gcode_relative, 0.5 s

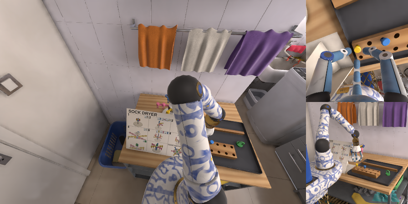R 390 -86 106, 1 0 -100, -76 -66 -1, 33, tips 0 -24 147, 21 12 146, -21 12 147. Base. Camera 17 165 798, 66 11 -74, 17 -99 0

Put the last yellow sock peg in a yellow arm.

G91 G1 X-2.9 Y1.7 Z-8.4 A0.2 B0.3 C-2.3 S32.5
